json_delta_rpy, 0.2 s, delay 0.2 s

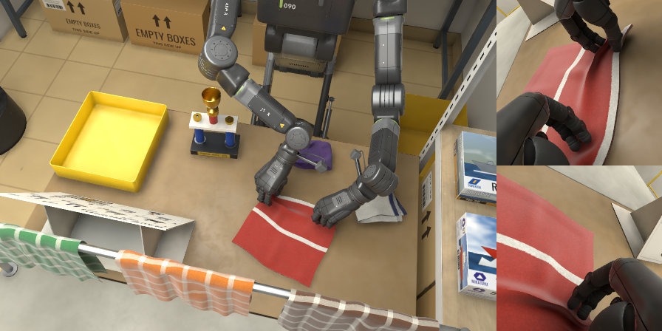R 548 14 17, 2 -1 -100, 84 -55 2, 21, tips 15 24 125, 23 63 125, 6 59 126, -10 40 66, -21 39 60. L 575 180 17, 1 0 -100, -45 89 -1, 26, tips 15 -23 125, 24 -64 126, 6 -63 125, -10 -41 66, -21 -39 59. Base. Camera 1177 70 1173, -53 -11 -84, -22 98 1

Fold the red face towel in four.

{"right": {"position": {"x": 2.0, "y": -1.0, "z": 0.2}, "grip": 0.07, "thumb": {"thumb_x": 0.0, "thumb_y": 1.5, "thumb_z": 0.3}, "index": {"index_x": 0.0, "index_y": -3.0, "index_z": 0.0}, "middle": {"middle_x": 0.0, "middle_y": -2.6, "middle_z": 0.1}}, "left": {"position": {"x": 0.9, "y": -1.8, "z": 0.0}, "grip": 0.09, "thumb": {"thumb_x": -0.2, "thumb_y": -3.3, "thumb_z": 0.0}, "index": {"index_x": 0.1, "index_y": 3.6, "index_z": 0.1}, "middle": {"middle_x": 0.0, "middle_y": 3.0, "middle_z": 0.0}}}
